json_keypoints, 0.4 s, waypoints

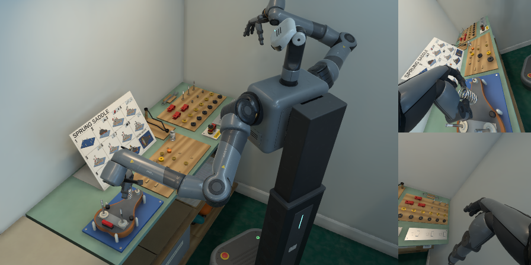R 551 -253 501, 0 0 -100, 100 0 0, 96, tips 17 -13 122, 29 106 123, 6 107 125, -18 107 121. L 210 608 182, 0 0 -100, -85 53 0, 14, tips 17 -25 108, 26 -66 110, 6 -45 64, -13 -42 57. Base. Camera -789 953 1287, 65 -44 -62, -54 -84 3
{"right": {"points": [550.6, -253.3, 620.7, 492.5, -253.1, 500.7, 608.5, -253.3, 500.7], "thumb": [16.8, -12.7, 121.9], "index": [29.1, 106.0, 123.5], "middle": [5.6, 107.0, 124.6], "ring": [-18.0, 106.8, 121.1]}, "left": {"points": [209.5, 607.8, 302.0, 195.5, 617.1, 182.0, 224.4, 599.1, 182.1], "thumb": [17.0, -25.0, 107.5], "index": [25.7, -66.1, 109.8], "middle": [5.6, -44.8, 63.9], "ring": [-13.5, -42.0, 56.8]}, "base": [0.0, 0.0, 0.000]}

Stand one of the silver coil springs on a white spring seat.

{"right": {"points": [550.6, -253.5, 620.7, 492.6, -253.4, 500.7, 608.6, -253.5, 500.6]}, "left": {"points": [172.4, 656.5, 318.8, 164.8, 663.1, 198.8, 180.8, 651.2, 198.8], "thumb": [17.5, -31.2, 106.1], "index": [24.7, -57.0, 105.8], "middle": [5.6, -44.9, 63.9], "ring": [-13.3, -41.6, 57.0]}}
